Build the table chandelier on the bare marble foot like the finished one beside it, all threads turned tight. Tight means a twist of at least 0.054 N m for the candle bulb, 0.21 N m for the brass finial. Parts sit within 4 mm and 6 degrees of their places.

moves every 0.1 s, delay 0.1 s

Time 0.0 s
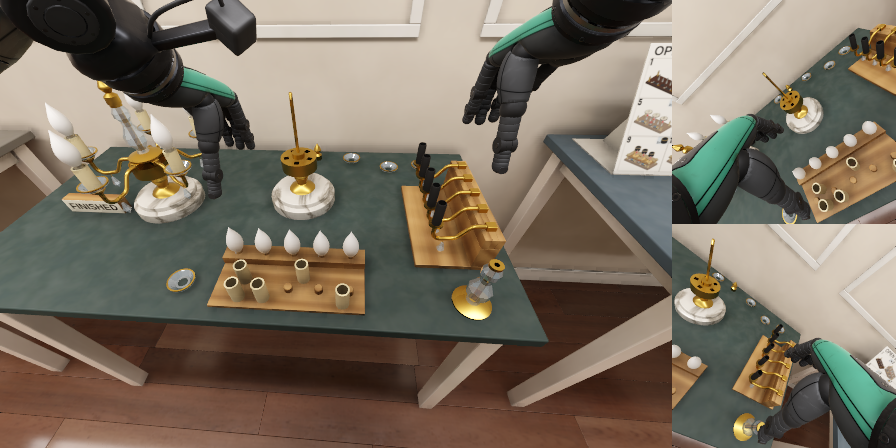C545 R545540326500600499511501599096t515488623i521606624m504606625r487607622l472604602e612524263 L463550329500600500490500401096t515512623i521394624m504394625r487393622l472396602e388537276 E506536

hold
R505496501500501500500
R513491502500503500500
R526483504500507500500
R539476507500511500500
R549469509501513500500
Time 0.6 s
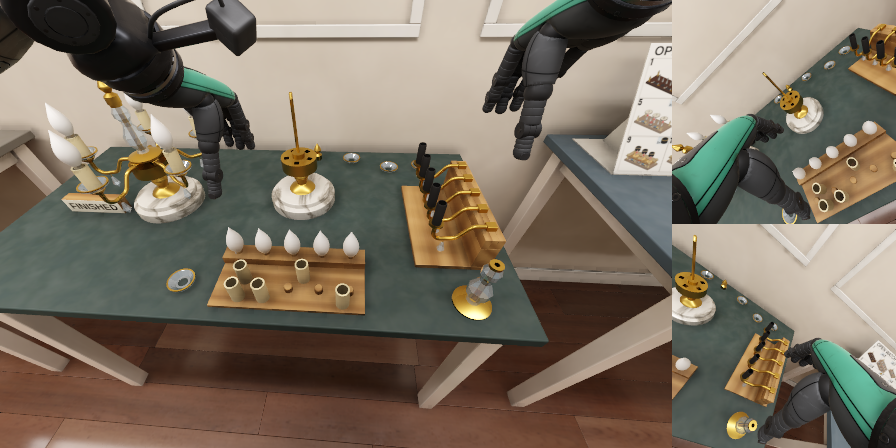C545 R551537326500600499516501599096t515488623i521606624m504606625r487607622l472604602e613523261 L463550329500600500490500401096t515512623i521394624m504394625r487393622l472396602e388537276 E506536

R556465510501514500500
R558463511500515500500
R558463511500516500500
R551467510501514499500
R543473508501512499500
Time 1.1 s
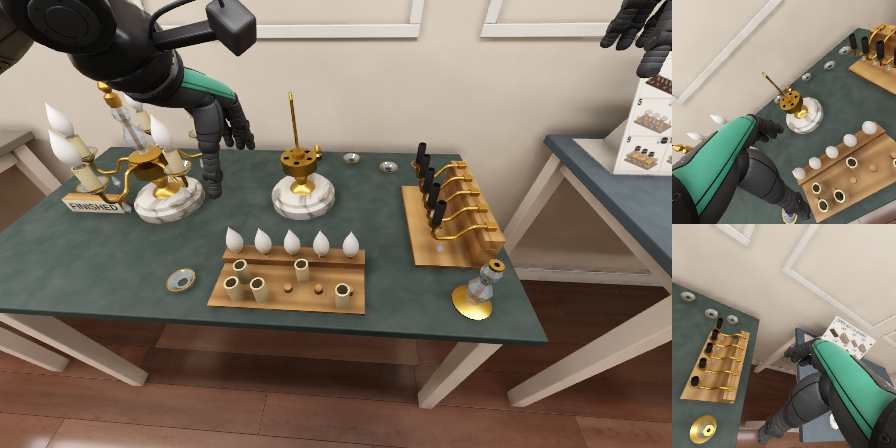C545 R581518332499600500543501590096t515488623i521606624m504606625r487607622l472604602e615519256 L463550329500600500490500401096t515512623i521394624m504394625r487393622l472396602e388537276 E506536

R531480506500509499500
R521487504500506499500
R511493502
R504497501
hold
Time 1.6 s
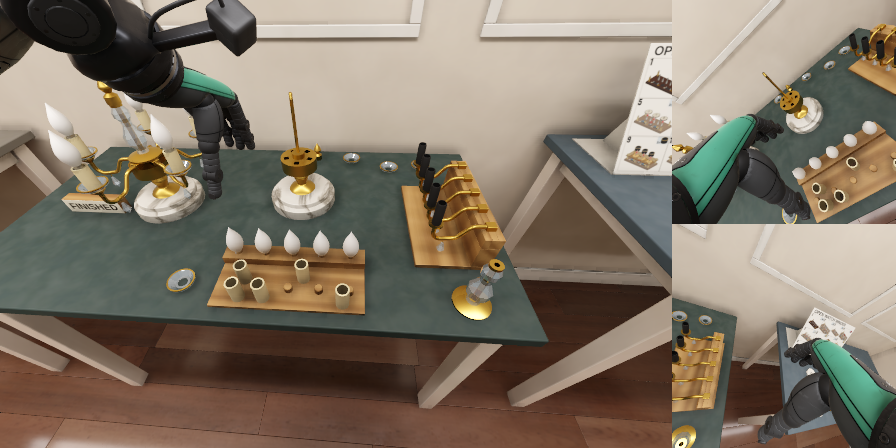C545 R594510335500600500553500585096t515488623i521606624m504606625r487607622l472604602e614515256 L463550329500600500490500401096t515512623i521394624m504394625r487393622l472396602e388537276 E506536

hold
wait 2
R499500500501500502500
R496501501501501504500
R494503503501501506500e501500498
R491504504502501508500e502498496
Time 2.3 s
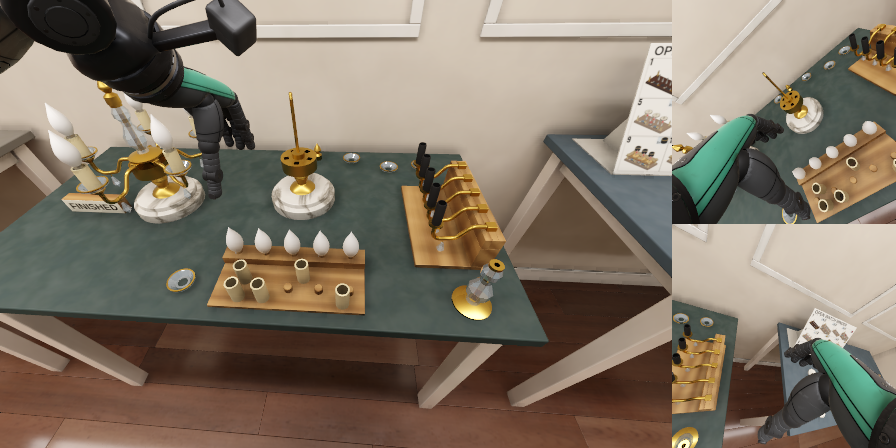C545 R593510335498600501553500585096t515488623i521606624m504606625r487607622l472604602e615515256 L463550329500600500490500401096t515512623i521394624m504394625r487393622l472396602e388537276 E506536

R488504504503501511500e503499495
R485504504503501514500e503501496
R482505505502502517500e503503496
R479504505502503520500e503502496
R476503505501504524500e503502496
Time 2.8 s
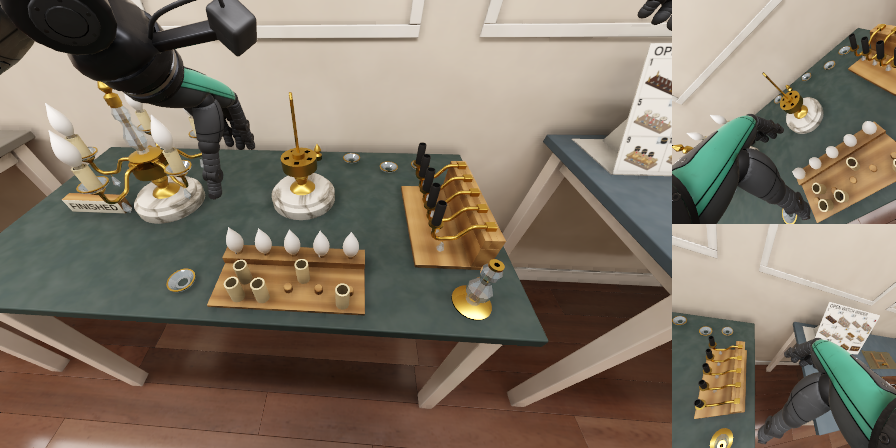C545 R585513338477597505554508584096t515488623i521606624m504606625r487607622l472604602e616515255 L463550330500600500490500401096t515512623i521394624m504394625r487393622l472396602e388537276 E506536

R474501504501505527500e504504495
R473499503499507530500e505504492
R472495502497508533500e505502491
R472491501495510536500e505501491
R472487500493511540500e506504490
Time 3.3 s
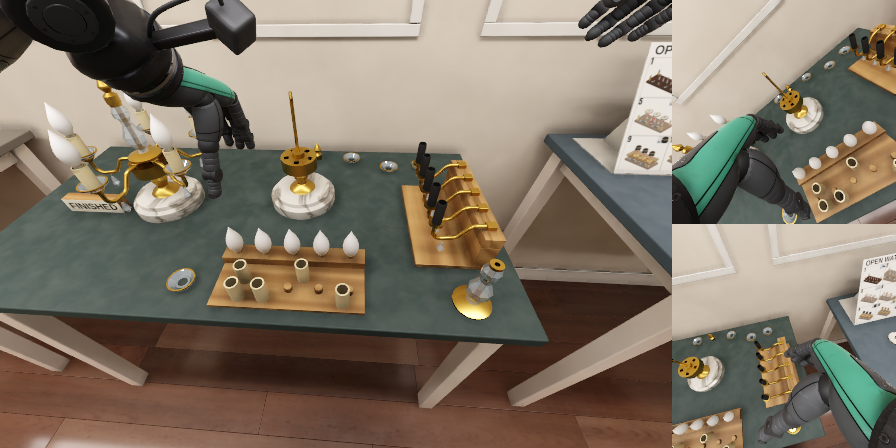C545 R570512340435575510552535578096t515488623i521606624m504606625r487607622l472604602e618516251 L463550329500600500490500401096t515512623i521394624m504394625r487393622l472396602e388537276 E506536

R474483500490512543500e506505490
R479478500486513546500e506507490
R485473501482514549500e506506489
R491470503478515551500e506506488
R499467505474515554500e506506488
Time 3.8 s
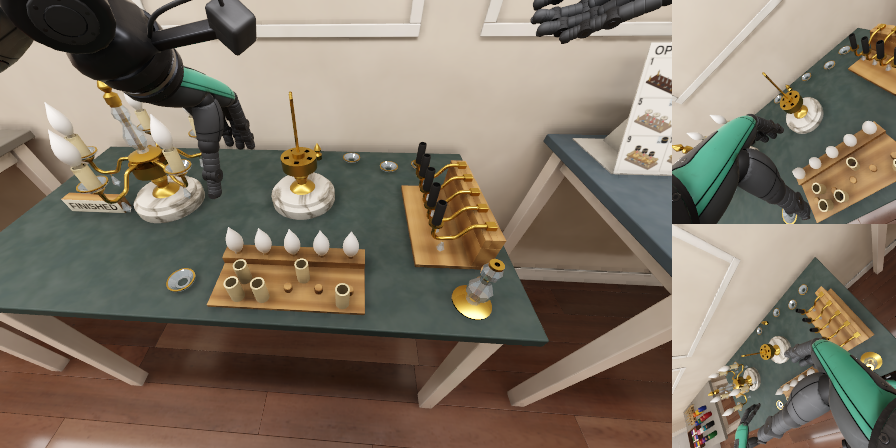C545 R557502341404520519528576559096t515488623i521606624m504606625r487607622l472604602e621519247 L463550329500600500490500401096t515512623i521394624m504394625r487393622l472396602e388537276 E506536

R507467507470514556500e505506488
R515467509467512557500e505505488
R520470510466509557500e504505490
R520473511466505556500e503504492
R517479511466501553500e501501495
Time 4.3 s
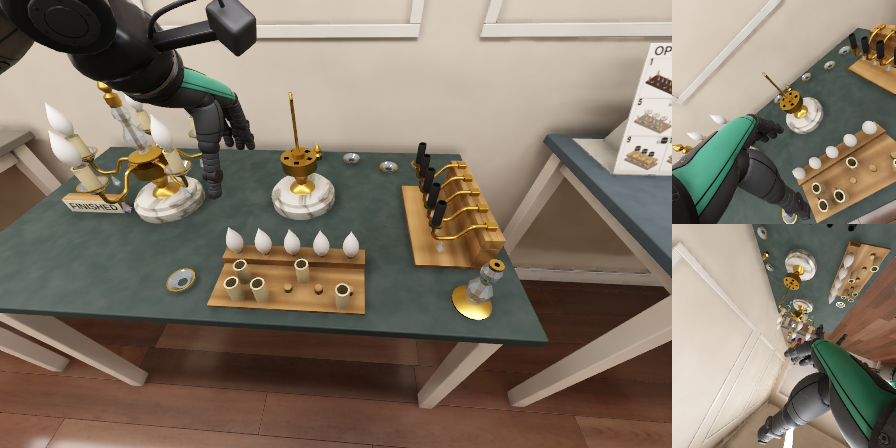C545 R562481346436448557443581512096t515488623i521606624m504606625r487607622l472604602e623521241 L463550329500600500490500401096t515512623i521394624m504394625r487393622l472396602e388537276 E506536

R512483512467498551500e500498498
R508487513467496549500e500500499
R506493514466494548500e499499501
R506501516465493547500e499499501
R507507517464493546500e499498501
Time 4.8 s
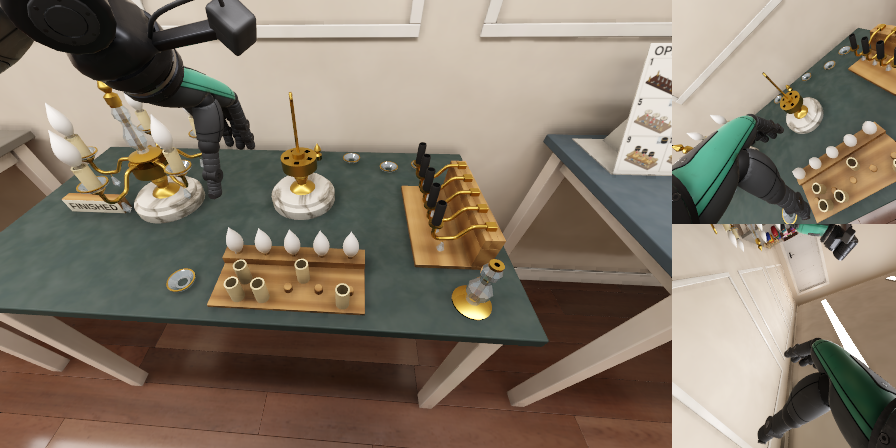C545 R570473354483457589402501481096t515488623i521606624m504606625r487607622l472604602e624521240 L463550329500600500490500401096t515512623i521394624m504394625r487393622l472396602e388537276 E506536

R506514518463493546500e499499502
R504520517462493546500e499498501
R502527516460493545500e499498501
R500531513460492544500e499498501
R496535511460493543500e499498501
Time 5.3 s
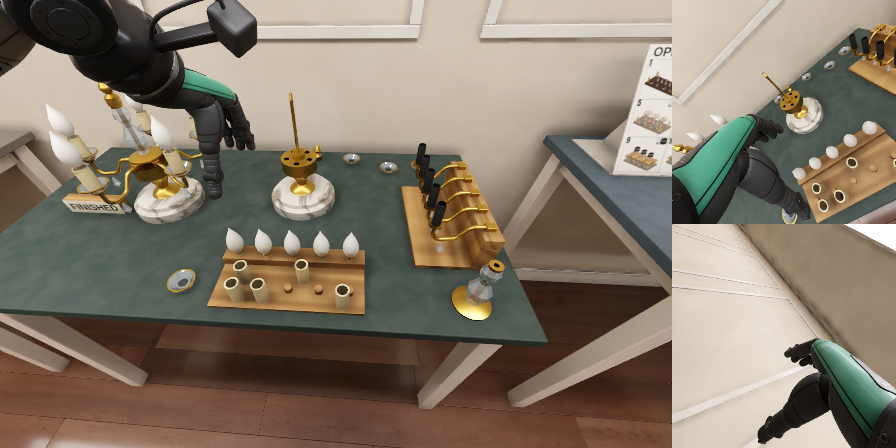C545 R573482363487506599432426496096t515488623i521606624m504606625r487607622l472604602e623520241 L463550330500600500490500401096t515512623i521394624m504394625r487393622l472396602e388537276 E506536

R493536508459494542500e498496500
R492539504457497539500e499496501
R494535501459500529500e498496503
R500525498466504513500e497496506
R507514496475505498500e497497506
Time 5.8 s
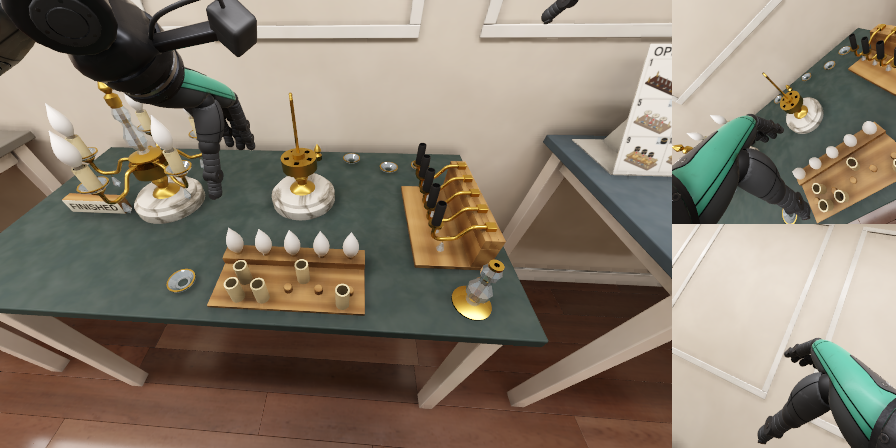C545 R569503366456552573495417556096t515488623i521606624m504606625r487607622l472604602e622518242 L463550330500600500490500401096t515512623i521394624m504394625r487393622l472396602e388537276 E506536

R514506494481505489500e497497506
R516503491484505486500e497497506
R518501487485505485500e497495505
R518501485485504486500e497496505
R518501483485503488500e497498506
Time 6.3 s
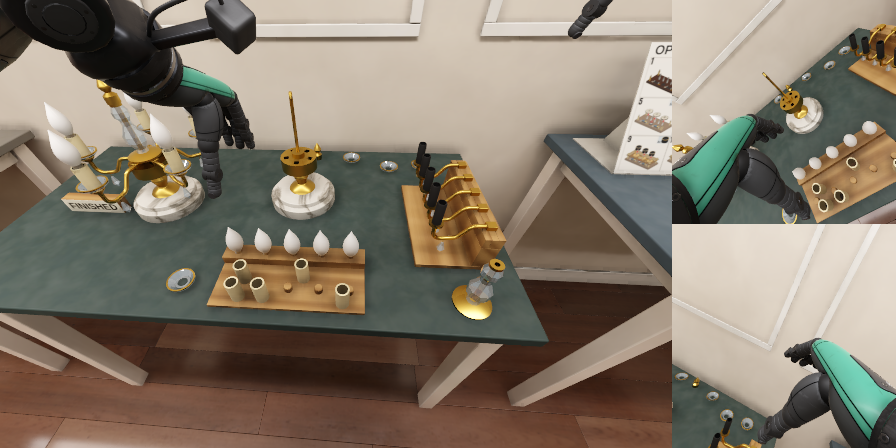C545 R576510361470582548496448585096t515488623i521606624m504606625r487607622l472604602e621516244 L463550329500600500490500401096t515512623i521394624m504394625r487393622l472396602e388537276 E506536

R517502482486502489500e497498506
R517500481487502490500e498499504 L500499500
R515498479487501492500e498498503
R514499478487501493500e498498503
R512499479488501493500e498499503
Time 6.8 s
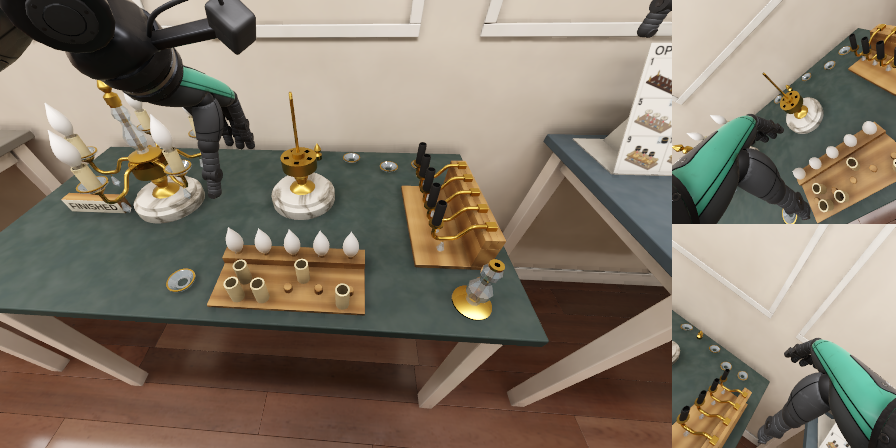C545 R585511351487595527493472596096t515488623i521606624m504606625r487607622l472604602e620515247 L463550329500600500490500401096t515512623i521394624m504394625r487393622l472396602e388537276 E506536

R511499481489500494500e498500504
R510499482490500495500e498499504
R509498484491500496500e498499503
R508498485492500497500e498498503
R506498487494499497500e499498501
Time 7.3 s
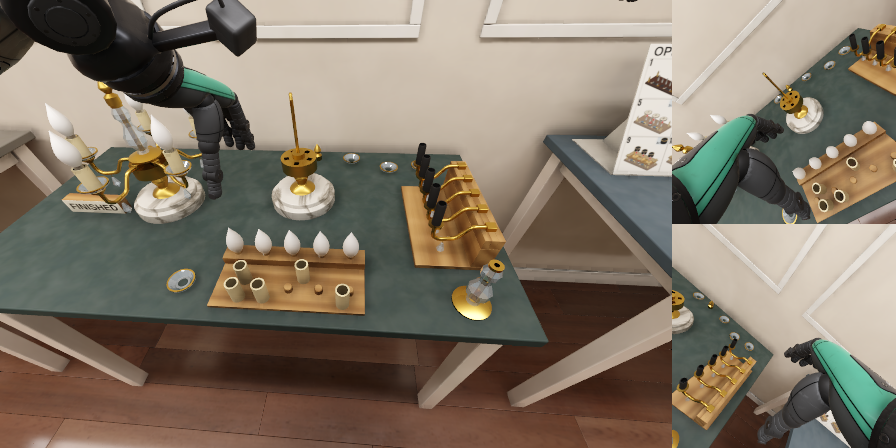C545 R591511341496599510492489599096t515488623i521606624m504606625r487607622l472604602e619515248 L463550329500600500490500401096t515512623i521394624m504394625r487393622l472396602e388537276 E506536

R504498489495499498500e499499502
R503499491496500498500
R503500494497500499500
hold
hold
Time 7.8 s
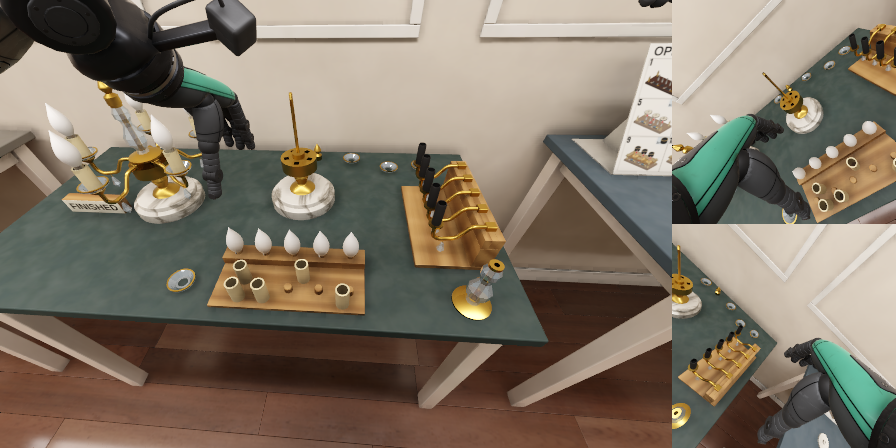C545 R594510335500600501491499600096t515488623i521606624m504606625r487607622l472604602e619515249 L463550329500600500490500401096t515512623i521394624m504394625r487393622l472396602e388537276 E506536

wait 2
Rr500497501
Ri501500500m501500500r500476499l501488505
Ri502500500m502500500r501442481l505457504
Ri502500500r502442455l507438480
Rr503466451l505453456
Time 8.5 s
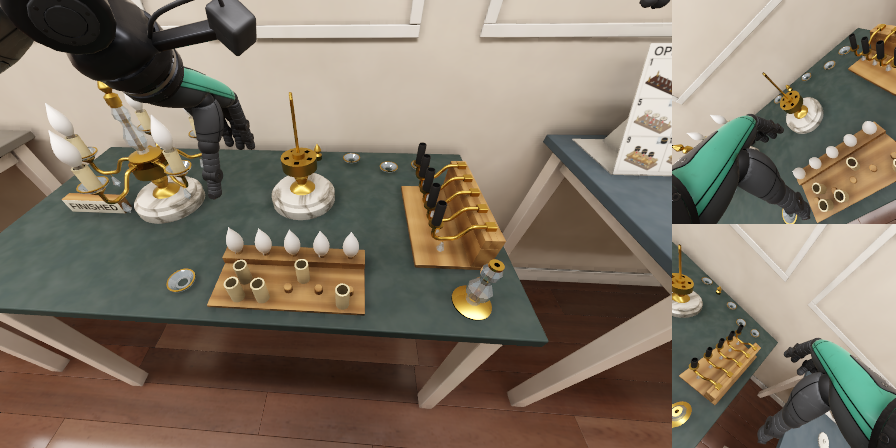C545 R594510335500600500490500600096t515488623i522605624m505606625r487588622l473595606e619515249 L463550329500600500490500401096t515512623i521394624m504394625r487393622l472396602e388537276 E506536

Rr501491470l502482460
Rl501499478
Rr500500498l501500495
Rr500500498l501500498 L498498501
Rr500500498l500500498 L493492504500501500500
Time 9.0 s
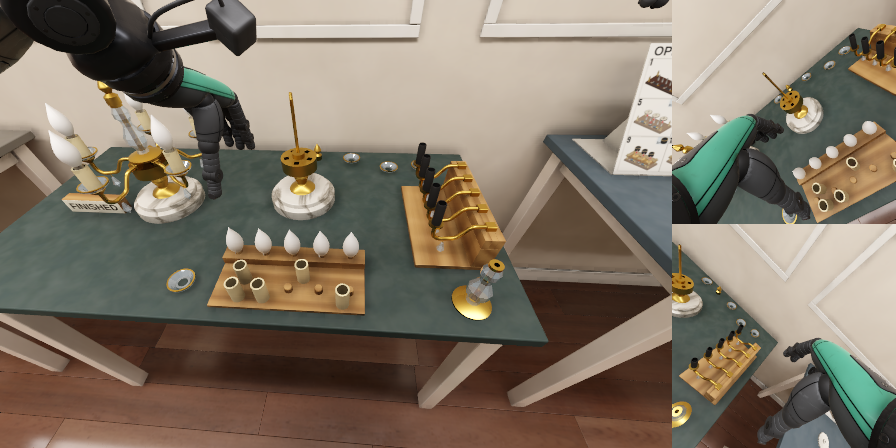C545 R594510335500600500490500600096t515488623i523606624m506606625r490539570l479539562e619515249 L463550329500600500490500401096t515512623i521394624m504394625r487393622l472396602e388537276 E506536

Rr500500498l500501497 L486483509500503500500
Rr500500498 L477471516500504500500
L470462521500505500500
Rr500501499 L464456525500506500500
Rr500501499 L461452526500507500500
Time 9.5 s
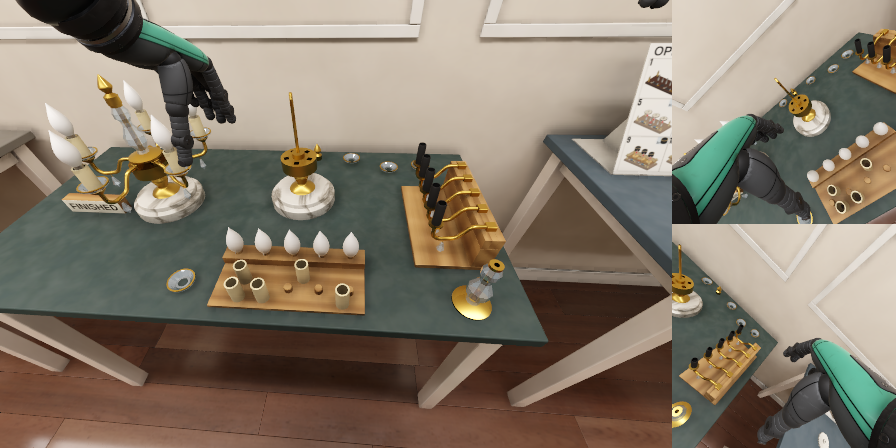C545 R594510335500600500490500600096t515488623i523606624m506606625r490539567l479539559e619515249 L454539336500600500484500401096t515512623i521394624m504394625r487393622l472396602e387534275 E506536

L460451527500507500500
L462454526500507500500
L469461522501506500500
L476470516501504500500
L484480511501503500500
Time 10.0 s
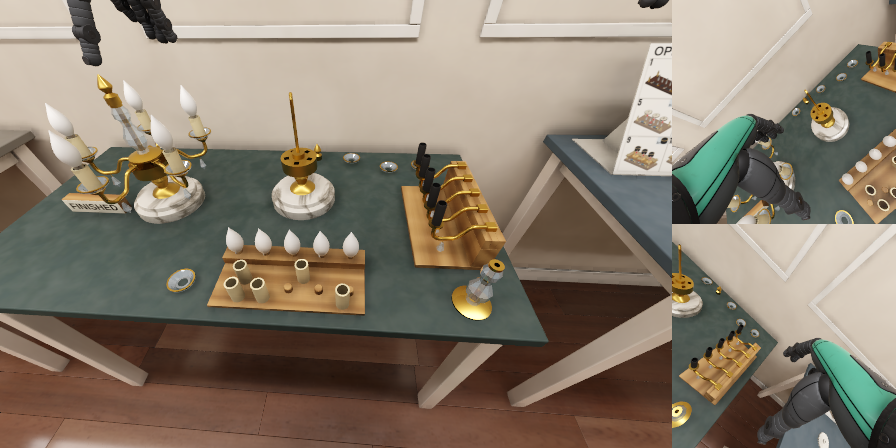C545 R594510335500600500490500600096t515488623i523606624m506606625r490540566l479539559e619515249 L435516349501600500473500404096t515512623i521394624m504394625r487393622l472396602e391527279 E506536

L490487507
L495494503500501501500
hold
hold
hold
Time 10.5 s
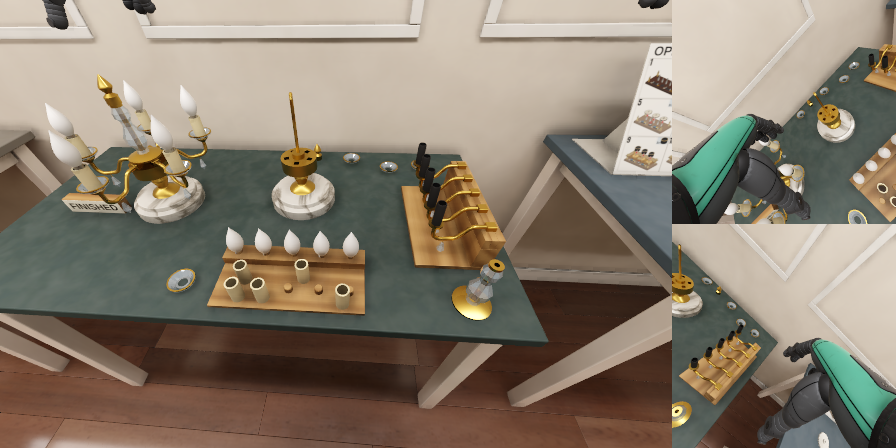C545 R594510335500600500490500600096t515488623i523606624m506606625r490540566l479539559e619515249 L430510352500600500469500405096t515512623i521394624m504394625r487393622l472396602e393524281 E506536

B501503500
B503511501
B506521501
B508531502
B511541502
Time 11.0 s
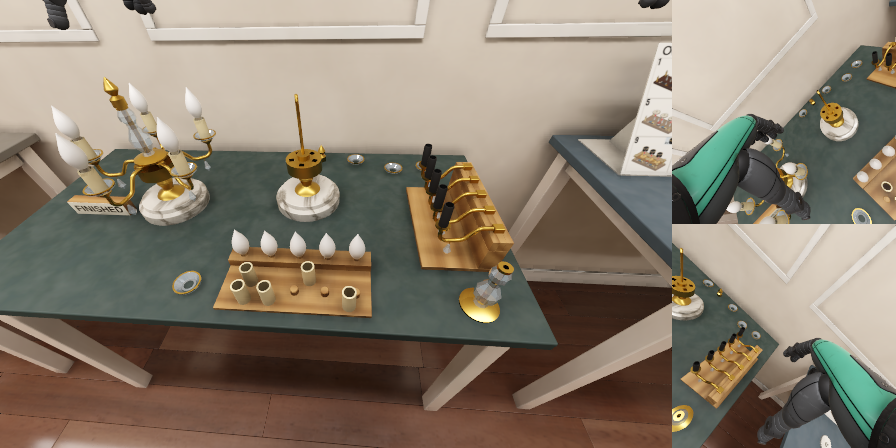C545 R594511335499600500490499600096t515488623i523606624m506606625r490540566l479539559e617515249 L430509352499600500470500405096t515512623i521394624m504394625r487393622l472396602e392524282 E506536

B513549503
B515556503
B516561504
B518566504
B518568504
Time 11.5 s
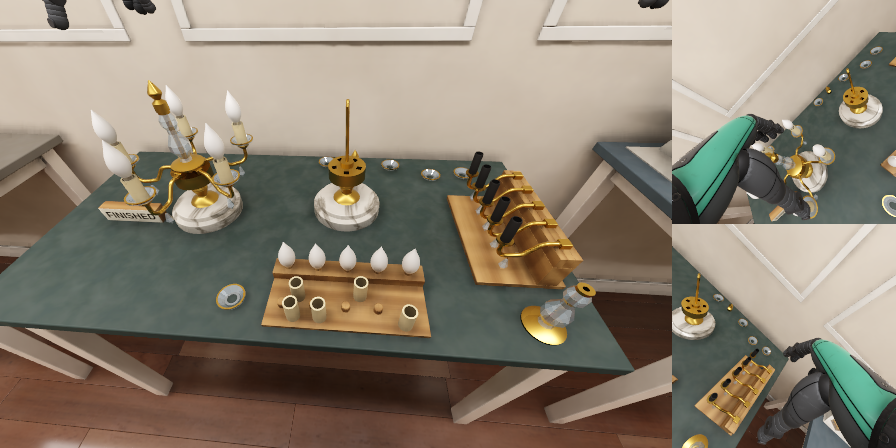C545 R594510335500600500490500600096t515488623i523606624m506606625r490540566l479539559e621515248 L430510352500600500470500405096t515512623i521394624m504394625r487393622l472396602e396524280 E506536

B519569504
B518569505
B518567505
B517563504
B516557503
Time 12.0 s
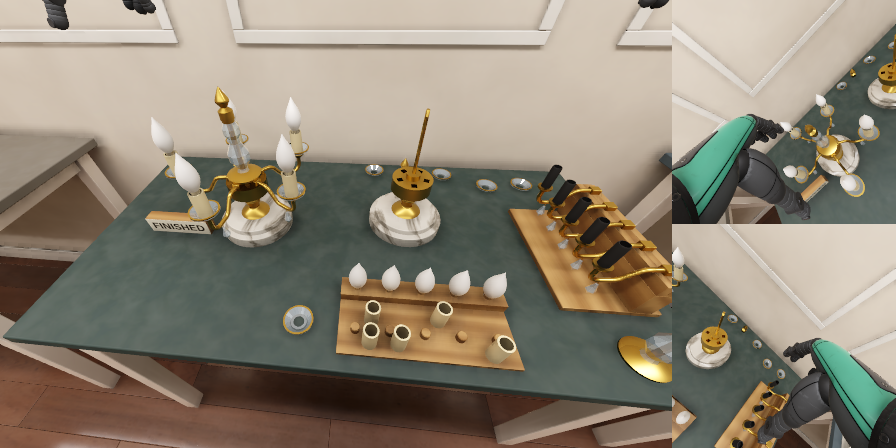C545 R594510335500600500490500600096t515488623i523606624m506606625r490540566l479539559e622515247 L430510352500600500470500405096t515512623i521394624m504394625r487393622l472396602e397524280 E506536

B513551503
B511543503
B509534502
B507524501
B504515501
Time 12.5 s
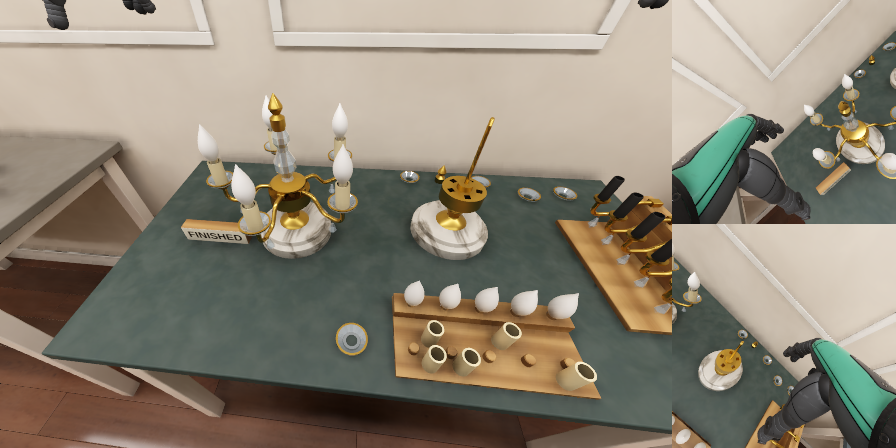C545 R594510335500600500490500600096t515488623i523606624m506606625r490540566l479539559e621515248 L430510352500600500470500405096t515512623i521394624m504394625r487393622l472396602e396524281 E506536

L504498499
hold
hold
hold
hold
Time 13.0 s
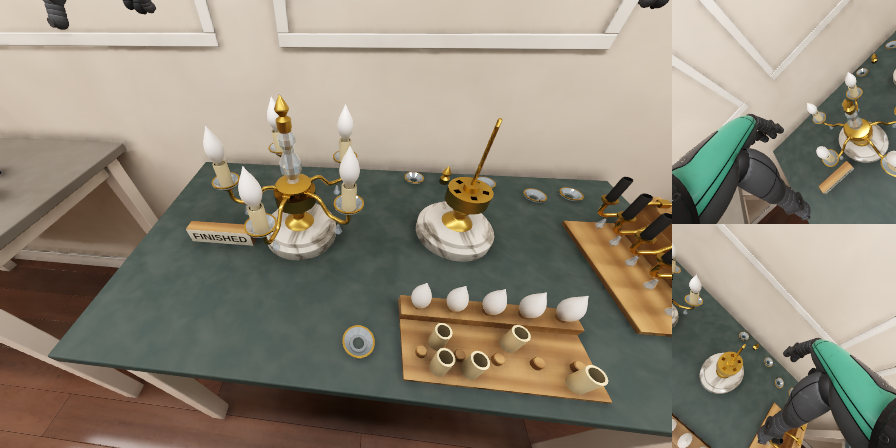C545 R594510335500600500490500600096t515488623i523606624m506606625r490540566l479539559e618515249 L430510352500600500470500405096t515512623i521394624m504394625r487393622l472396602e393524282 E506536

hold
hold
hold
hold
E495499
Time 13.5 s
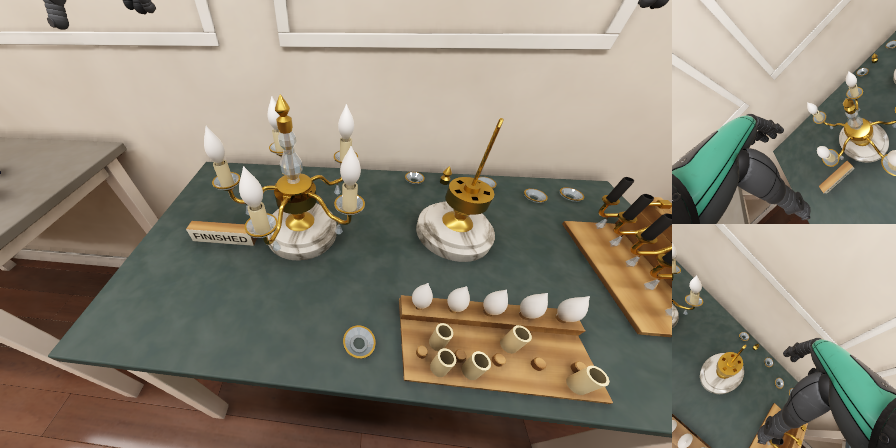C545 R594510335500600500490500600096t515488623i523606624m506606625r490540566l479539559e619515249 L430510352500600500470500405096t515512623i521394624m504394625r487393622l472396602e393524281 E506536

E474497
E442493
E408489
E384486
E379485
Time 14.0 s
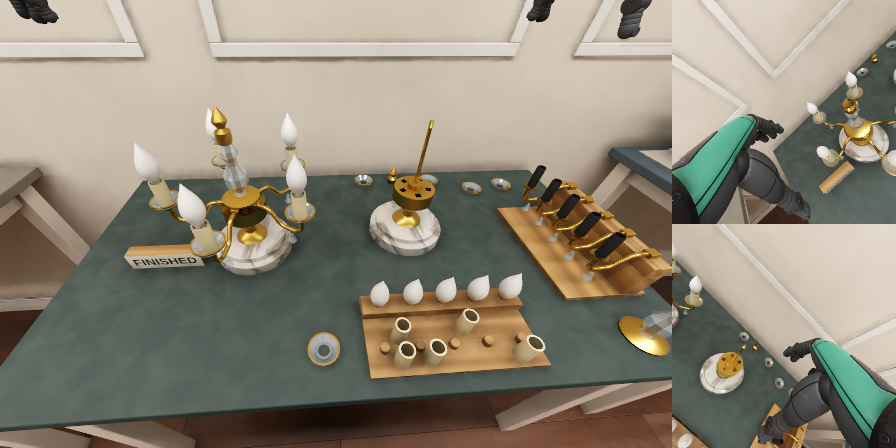C543 R566511354500600500467500594096t515488623i523606624m506606625r490540566l479539559e610515276 L402511332500600500493500400096t515512623i521394624m504394625r487393622l472396602e384524254 E492535

E392487
E424491
hold
hold
hold
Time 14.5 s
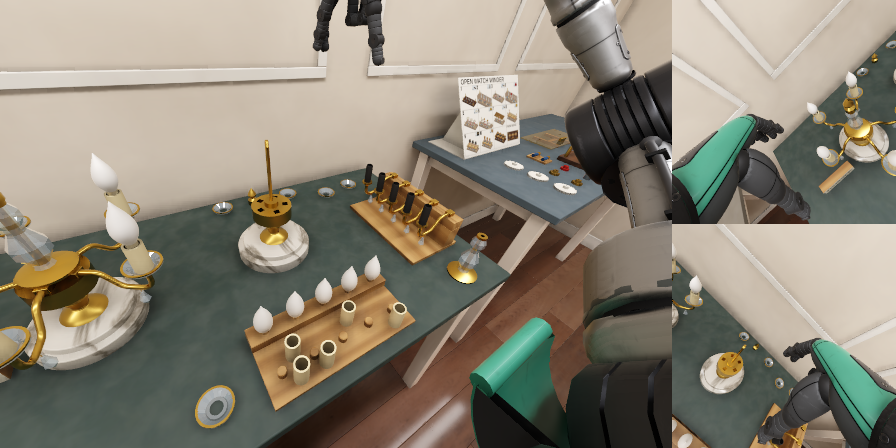C539 R506513369500600500430500572096t515488623i523606624m506606625r490540566l479539559e579517317 L367512280500600500536500407096t515512623i521394624m504394625r487393622l472396602e383526202 E467532

hold
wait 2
R501501500500501500500i500498501
R504506503500505500500t500506501i500491501m500494500
R508514507500510500500t500511501i500486501m500488500
R515525513500518500500t500511501i501488500m500488500
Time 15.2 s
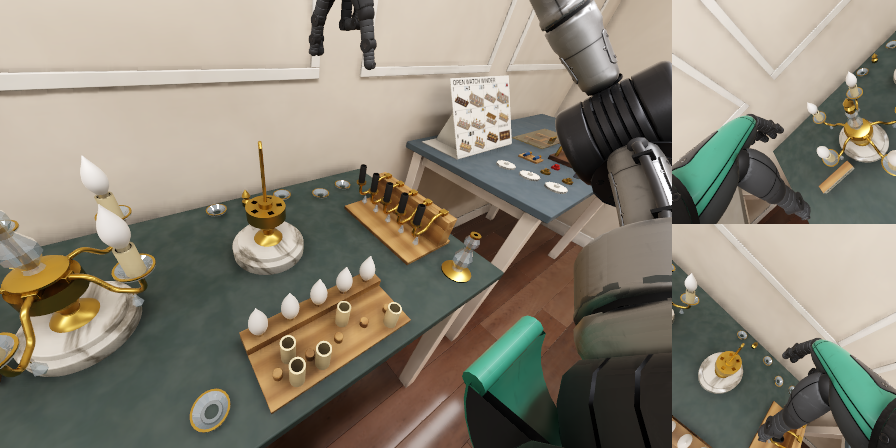C539 R504514370500600500432500573094t515492624i523598626m506602625r490540566l479539559e578518319 L366512277500600500538500407096t515512623i521394624m504394625r487393622l472396602e383526199 E466532

R521534518500526500500t500512500i501490500m500488500
R525541521500531500500t500512500i500489500m500488500
R527545523500534500500t500512500i500489500m500488500
R528547524500536500500t500512500i500489500m500488500
R529548524500536500500t500510500i500495500m500494500
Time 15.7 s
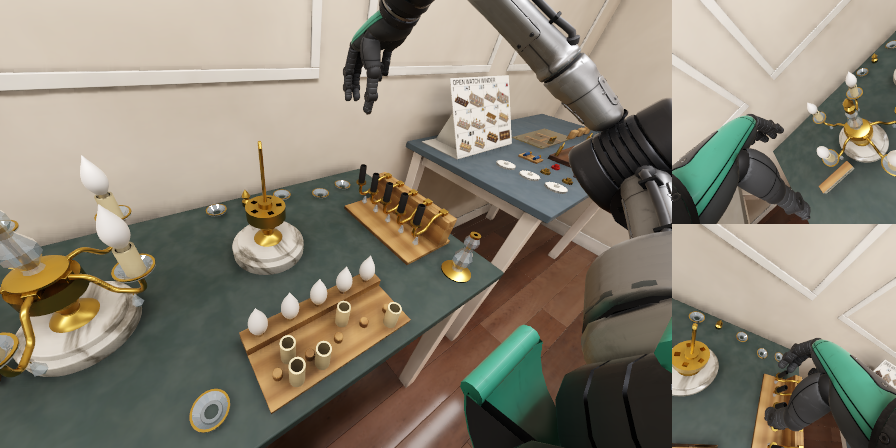C539 R514531378500600500470500595058t515509624i524581626m506584625r490540566l479539559e585524316 L366512277500600500538500407096t515512623i521394624m504394625r487393622l472396602e383526199 E466532

R528547524500536500500t500503500i500496500m501495500
R528547524500536500500t500502500m501496500e499506502
R528547524500536500500t500502500i500497500m500498500
R528546525500536500500t501512498i499494498m500495498r500500498l500500498
R528547524500536500500t500501500i500499500m500499500r500500499l500499500
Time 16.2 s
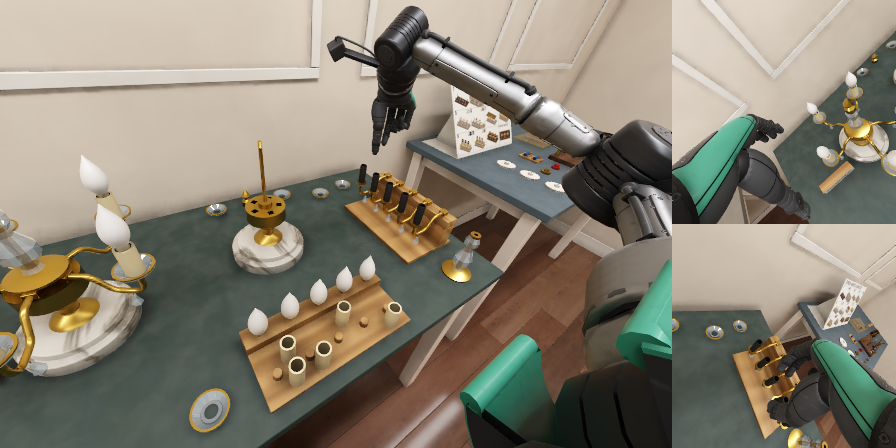C539 R530558392500600500539500592040t515519624i524573626m506574625r490540566l479539559e587529316 L366512277500600500538500407096t515512623i521394624m504394625r487393622l472396602e383526199 E466532

R527546523500535500500t500498500i500502500
R523539520500529500500m500502501r500500501l500500501
R517530515500523500500i500502500
R512520510500516500500
R508512506500510500500
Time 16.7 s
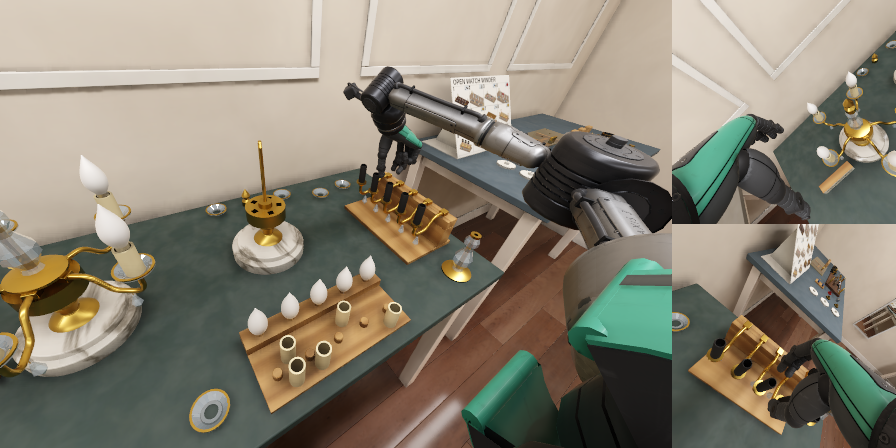C539 R542578402500600500580500560040t515519624i524574625m507574625r490540566l478539559e579534321 L366512277500600500538500407096t515512623i521394624m504394625r487393622l472396602e383526199 E466532

R504505503500505500500
R501502501
R500500500
hold
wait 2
R502505500501499500500t500505500i500496500m500495500
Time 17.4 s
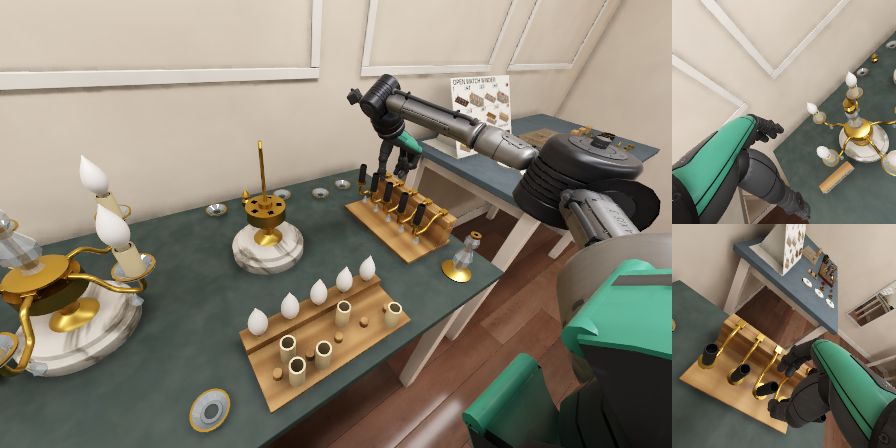C539 R544581403500600500583500555040t515519624i524574625m507574625r490540566l478539559e576535322 L366512277500600500538500407096t515512623i521394624m504394625r487393622l472396602e383526199 E466532

R503511500
R503518500500499499500i500496500m500495500
R501522501t500503500e499503500
R501521500t501513497i499494499m500494498r500500498l501500498
R500517500t499500500i500499500m500499500r500500499l501500500
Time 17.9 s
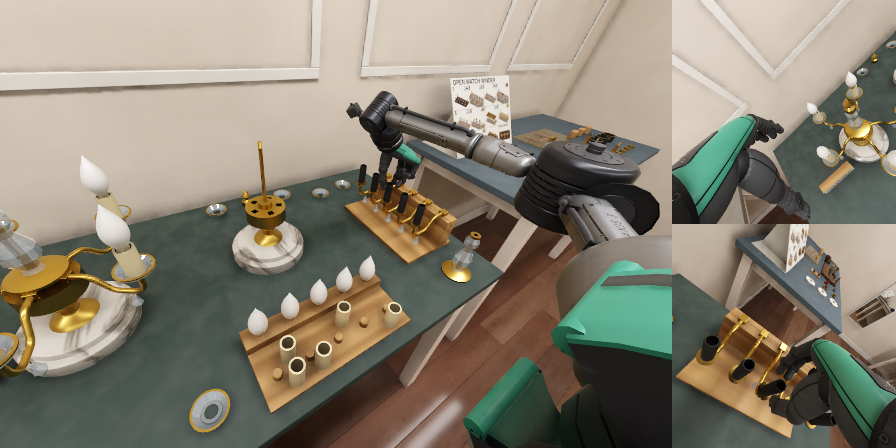C539 R545589403501600500583499556028t515525624i524569625m507568625r490540566l478539559e577537322 L366513277500600500538500407096t515512623i521394624m504394625r487393622l472396602e383526199 E466532

R500512500t499497501m500502501r500500501
R500508500m500503501r500500501l500500501
R500504500
hold
hold
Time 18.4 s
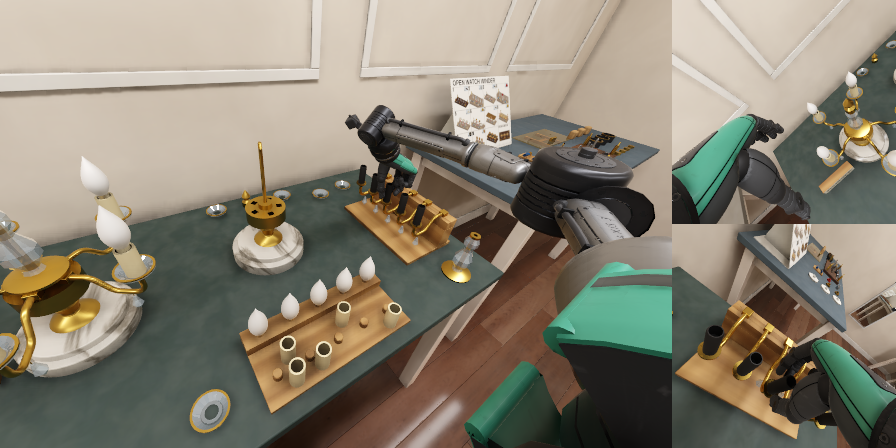C539 R545594403501600500583499556028t515525624i524568625m507568625r490540566l479539559e577538322 L366513277500600500538500407096t515512623i521394624m504394625r487393622l472396602e383526199 E466532

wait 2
Rt500504500i500498500m500497500
Rt500506500i500496500m500495500
R500500499t500506500i500496500m500495500
Rt500505500i500496500m500495500
Rt500505500i500496500m500495500
Rt500502500i500496500m500495500
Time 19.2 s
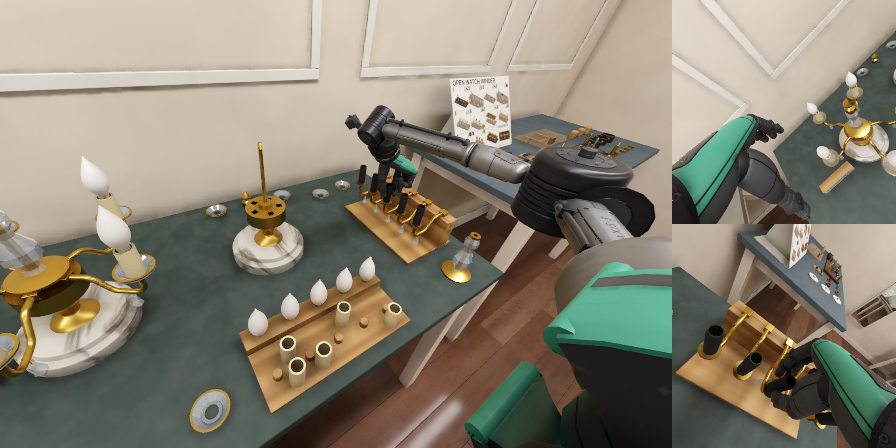C539 R545594403501600500583499556017t515531625i524564625m507563625r490540566l479539559e577538322 L366513277500600500538500407096t515512623i521394624m504394625r487393622l472396602e383526199 E466532

Rt500499499i500495500m500499499
Rt500505498i500499499m500498498
Rt501512497i499497499m499495498r500500498l500500498
Rt501514496i499497498r500500497l501500497
Ri499496499r500500497
Rt501511497i499495498m500495498r500500497l501501497
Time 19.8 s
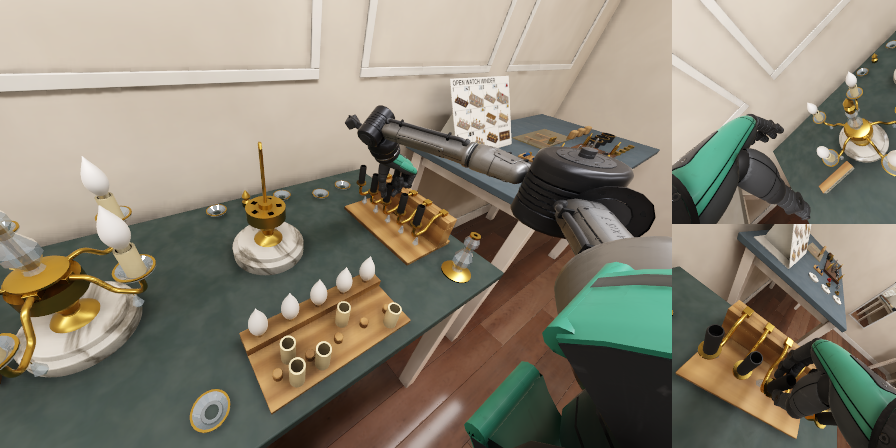C539 R545594403501600500583499556012t515534624i524561625m506560625r490540564l479539558e577538322 L366513277500600500538500407096t515512623i521394624m504394625r487393622l472396602e383526199 E466532

Rr500500497
Rr500500497l500500498
Rr500500497l500500498
hold
R500499500r500501497l500501498
R500498500503500497500
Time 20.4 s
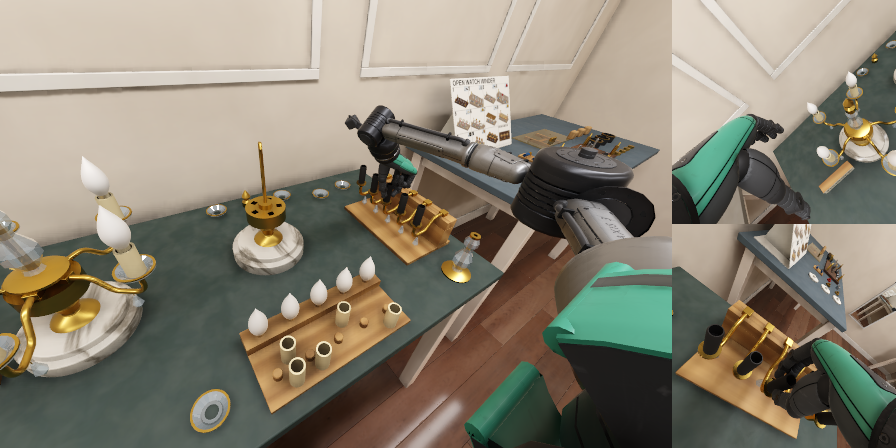C539 R545594403501600500583499556012t515534624i524561625m506559625r490540559l479540553e577538322 L366513277500600500538500407096t515512623i521394624m504394625r487393622l472396602e383526199 E466532

R499497499505500494500
R498497498506500492500r500501499l500501499
R498497499505500492500
R499495499503500495500
R500492499r499501499
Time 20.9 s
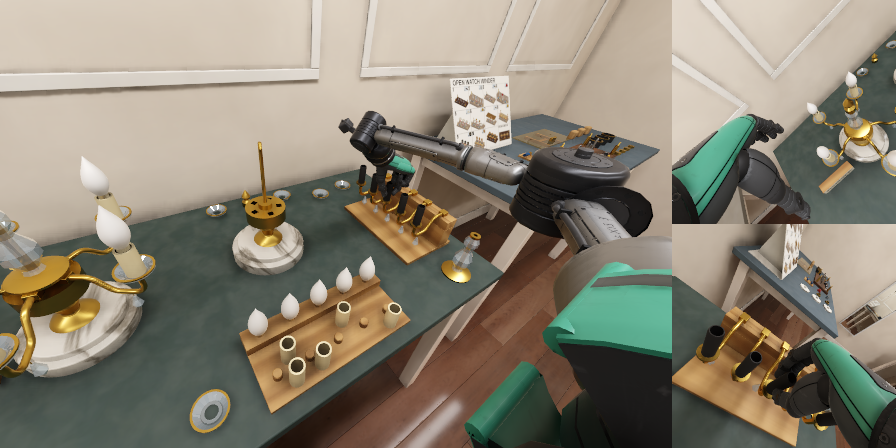C539 R544593403509599507582489556011t515534624i524562625m506560625r490541557l478541551e576539322 L366513277500600500538500407096t515512623i521394624m504394625r487393622l472396602e383526199 E466532

R501489499
R501487500
R500486500t501511496i499493498m500494497r500501500
R500486500t502513496i499492498m500493497
R500490499501500499500t502514495i499491497m500492496
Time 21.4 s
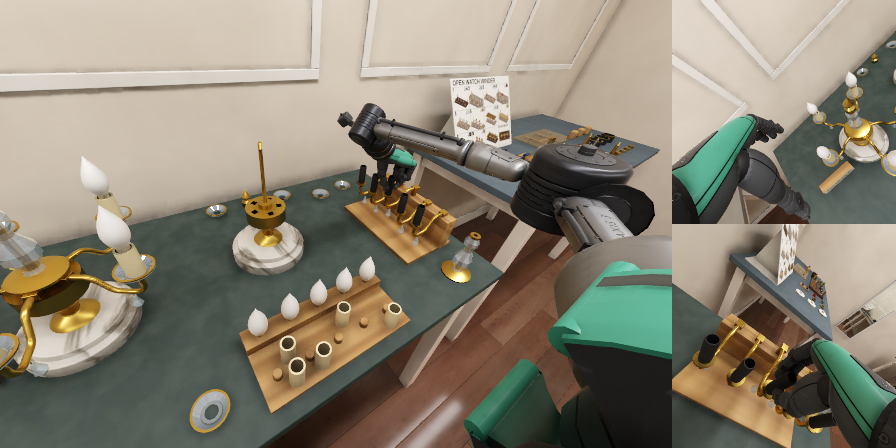C539 R544588403512599508582486556011t515535624i524562625m506560626r490542556l478542551e576538322 L366513277500600500538500407096t515512623i521394624m504394625r487393622l472396602e383526199 E466532

Ri498491497
hold
Rt501514496
Rm500493497l501499502
Rt500514496i499493498
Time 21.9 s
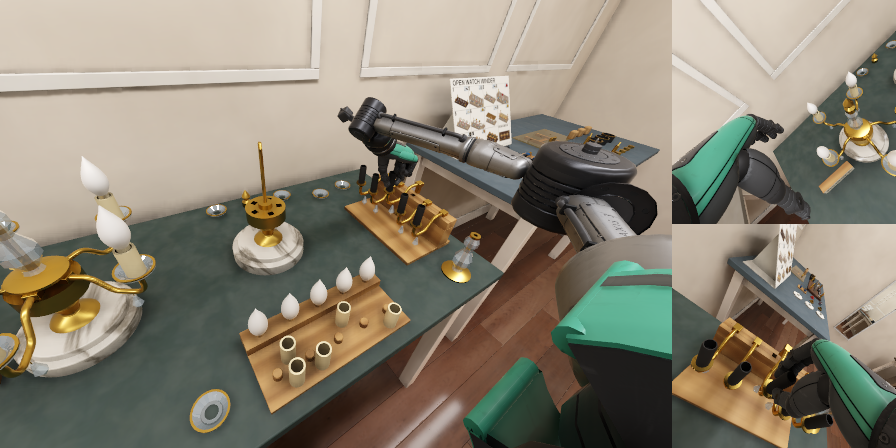C539 R544585403513599509582484556011t516535624i524562625m506559625r490543556l478542551e576537322 L366513277500600500538500407096t515512623i521394624m504394625r487393622l472396602e383526199 E466532

R500499500l501499502
Rm500494497l501499502
Ri498492497
hold
hold
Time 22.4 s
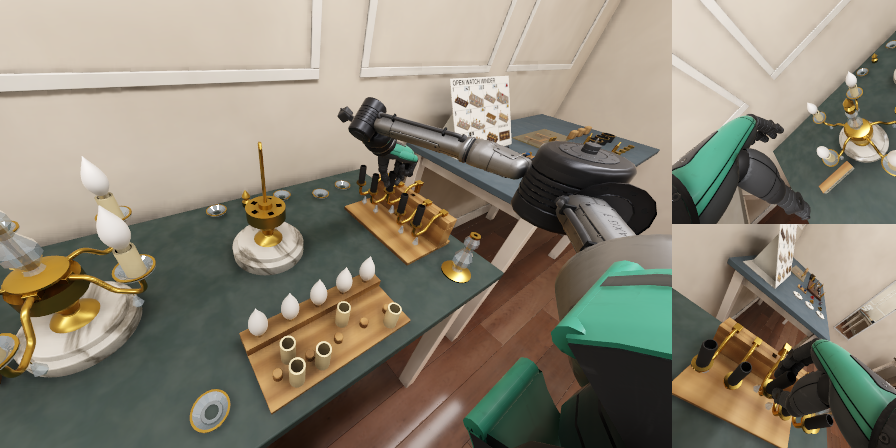C539 R544585403513599509582485556011t515535624i524562625m507560625r490543556l479540554e576537322 L366513277500600500538500407096t515512623i521394624m504394625r487393622l472396602e383526199 E466532

hold
hold
hold
R500493500
R500486499
R500475499
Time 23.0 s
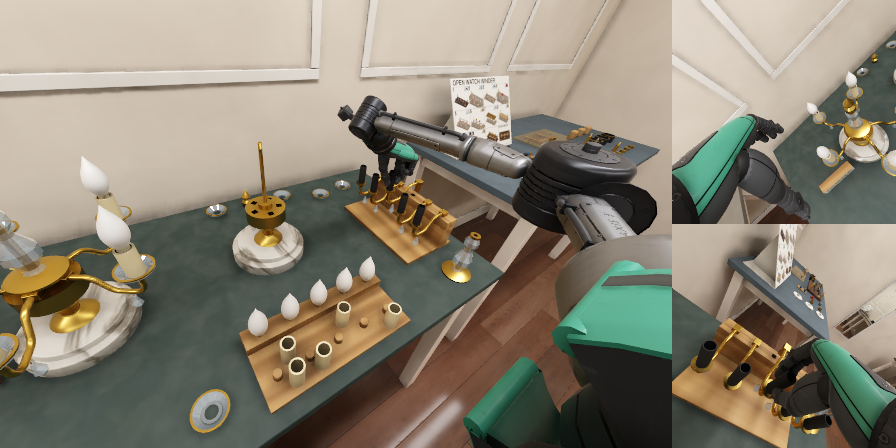C539 R544585403513599509582485556011t515535624i524562625m507560625r490543556l479540554e576537322 L366513277500600500538500407096t515512623i521394624m504394625r487393622l472396602e383526199 E466532

R500466499e500487500
R498454499500497500500
R496447498500492500500
R493449496500484500500
R490458495500477500500
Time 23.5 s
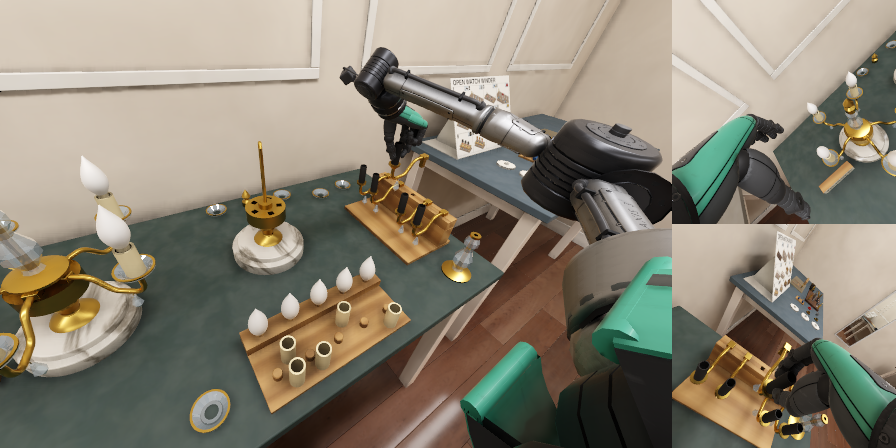C539 R543563403511599510577485562011t515535624i524562625m507560625r490543556l479540554e577531321 L366513277500600500538500407096t515512623i521394624m504394625r487393622l472396602e383526199 E466532

R488471494500473500500
R487480494500472500500
R486488494499471500500
R486492494499471500500
R486496494500472501500
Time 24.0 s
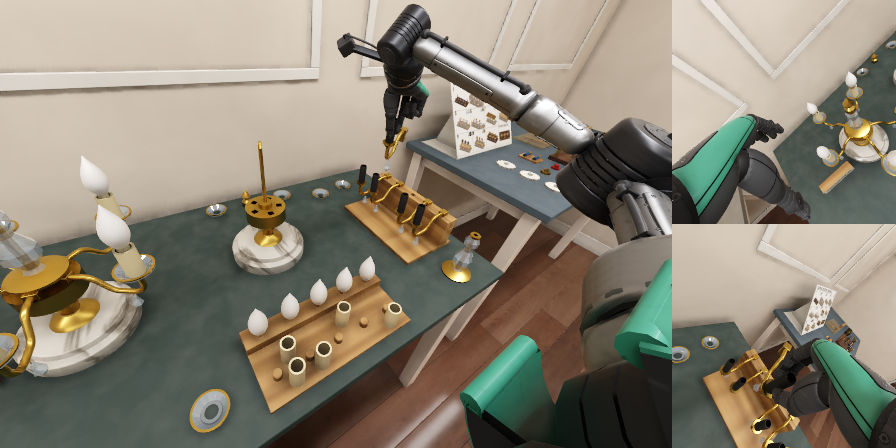C539 R537551400506599513544486589011t515535624i524562625m507560625r490543556l479540554e585529317 L366513277500600500538500407096t515512623i521394624m504394625r487393622l472396602e383526199 E466532

R487497494500472501500
R487499494500471501500
R487500495500471500500
R486503495499472500500
R486504495499472500500e508499495
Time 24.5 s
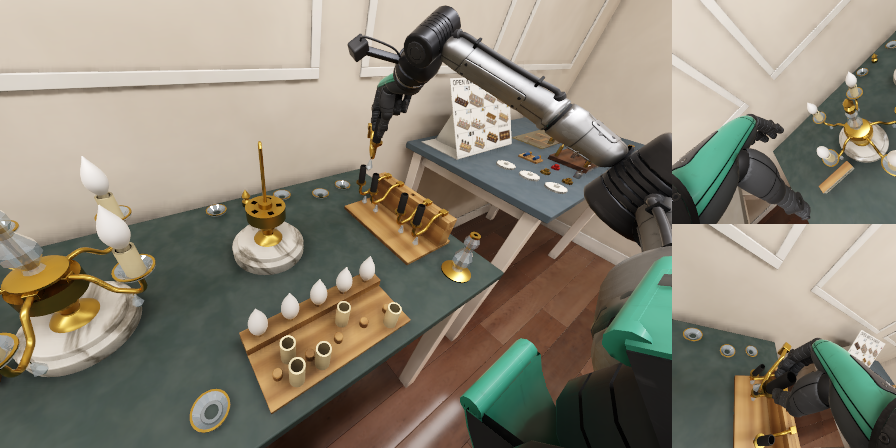C539 R529551397499599513490487599011t515535624i524562625m507560625r490543556l479540554e592531312 L366513277500600500538500407096t515512623i521394624m504394625r487393622l472396602e383526199 E466532

R486505495499471501500
R487504495500471501500
R487507495500472500500
R487507495500472500500
R486508495500471500500
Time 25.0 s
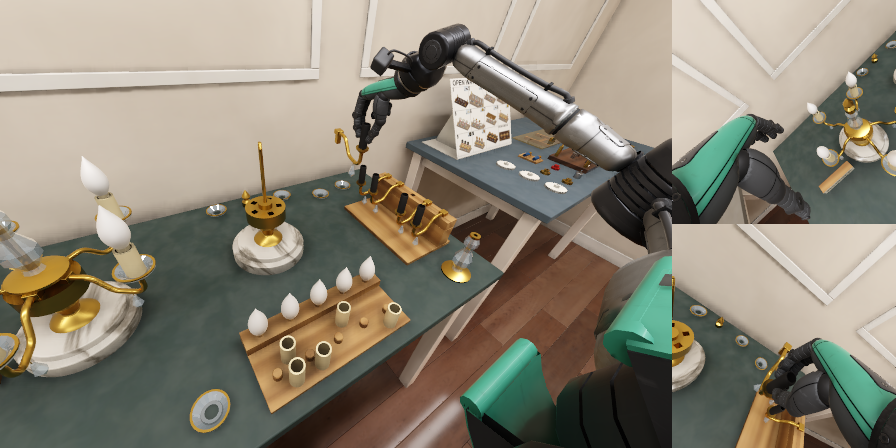C539 R522554395494599510447488584011t515535624i524562625m507560625r490543556l479540554e594531311 L366513277500600500538500407096t515512623i521394624m504394625r487393622l472396602e383526199 E466532

R486508495500471500500
R486510495500472499500
R486510495500472500500
R486511495500471500500
R486512495500471499500e478500514
